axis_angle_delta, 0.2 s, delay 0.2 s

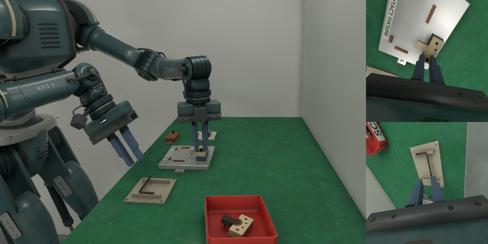R 392 -210 77, 50 0 -86, -86 0 -50, 18. L 521 -37 54, 2 1 -100, 97 25 2, 12. Base. Camera 654 -930 336, -19 95 -23, 98 19 -4

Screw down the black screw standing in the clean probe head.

right position: 0.0 0.0 0.0
left position: 0.0 0.0 0.0; rotation: -0.03 -0.03 1.00 6.3; gripper: 0.0
